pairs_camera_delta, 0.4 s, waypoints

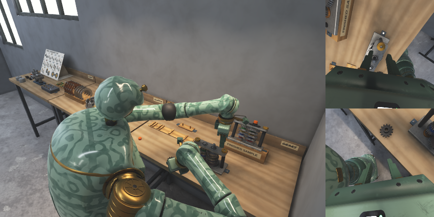R 61 277 916, -16 52 84, 93 -20 31, 44. L 292 164 972, 4 87 49, -43 46 -78, 38. Base. Camera 1648, -2 -87 -49

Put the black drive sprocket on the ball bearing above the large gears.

R: position x=+0 y=+0 z=+0 rotation rx=+0.0 ry=+0.0 rz=+0.0 | L: position x=-81 y=-22 z=+43 rotation rx=-1.3 ry=-29.7 rz=-22.7 | base forward=+0 left=+0 turn_left=+0.0
